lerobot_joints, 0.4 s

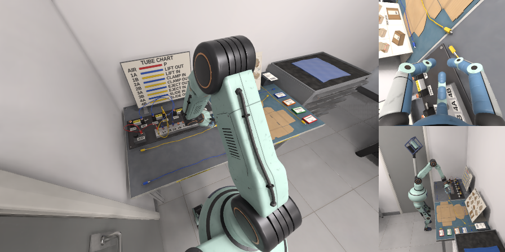R joints -6 37 119 -87 45 -27, 481 -125 83, 27 -68 -68, -26 63 -73, 27, tips 0 -22 147, 18 10 147, -18 11 147. Torso joints 315. Base. Head -20 53. Camera 38 185 709, 56 -21 -80, -34 -94 0
{"j1.pos": -6.2, "j2.pos": 36.9, "j3.pos": 119.4, "j4.pos": -86.8, "j5.pos": 45.4, "j6.pos": -26.9, "grip.pos": 19, "thumb_x.pos": 0.0, "thumb_y.pos": -21.8, "thumb_z.pos": 146.8, "index_x.pos": 18.5, "index_y.pos": 10.4, "index_z.pos": 146.7, "middle_x.pos": -18.5, "middle_y.pos": 11.2, "middle_z.pos": 147.0, "t1.pos": 315.0, "forward.pos": 0.0, "left.pos": 0.0, "turn_left.pos": 0.0, "pan.pos": -20.1, "tilt.pos": 53.1}

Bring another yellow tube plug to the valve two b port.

{"j1.pos": -5.7, "j2.pos": 40.0, "j3.pos": 120.1, "j4.pos": -93.2, "j5.pos": 45.6, "j6.pos": -21.0, "grip.pos": 19, "thumb_x.pos": 0.0, "thumb_y.pos": -21.8, "thumb_z.pos": 146.9, "index_x.pos": 18.4, "index_y.pos": 10.4, "index_z.pos": 146.8, "middle_x.pos": -19.1, "middle_y.pos": 11.3, "middle_z.pos": 147.1, "t1.pos": 315.1, "forward.pos": 0.0, "left.pos": 0.0, "turn_left.pos": 0.0, "pan.pos": -20.0, "tilt.pos": 53.1}
